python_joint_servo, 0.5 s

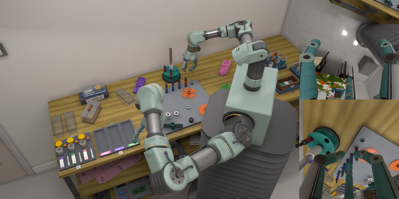R joints 59 79 -73 96 108 -79 -91, 438 -492 130, 16 11 -98, -63 78 -2, 26, tips 0 -21 147, 18 10 146, -18 10 146. L joints 129 61 -91 120 -110 139 -79, 338 301 464, 0 0 -100, 0 -100 0, 142, tips 0 82 147, 71 -41 147, -71 -41 147. Torso joints 427. Base. Camera 30 933 1429, 30 -61 -73, -93 -36 -8
right.servo_j([1.031, 1.373, -1.274, 1.675, 1.893, -1.374, -1.584])
right.gripper.move(0.026)
right.move_thumb(0.000, -0.021, 0.147)
right.move_index(0.018, 0.010, 0.146)
right.move_middle(-0.018, 0.010, 0.146)
left.servo_j([2.246, 1.073, -1.586, 2.092, -1.912, 2.426, -1.385])
left.gripper.move(0.142)
left.move_thumb(0.000, 0.082, 0.147)
left.move_index(0.071, -0.041, 0.147)
left.move_middle(-0.071, -0.041, 0.147)
torso.move(0.427)
base.move(0.000, 0.000, 0.000)

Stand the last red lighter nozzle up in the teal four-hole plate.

right.servo_j([1.107, 1.379, -1.380, 1.848, 1.792, -1.318, -1.515])
right.move_index(0.019, 0.010, 0.147)
right.move_middle(-0.018, 0.011, 0.146)
left.servo_j([2.252, 1.070, -1.588, 2.086, -1.912, 2.431, -1.390])
torso.move(0.425)
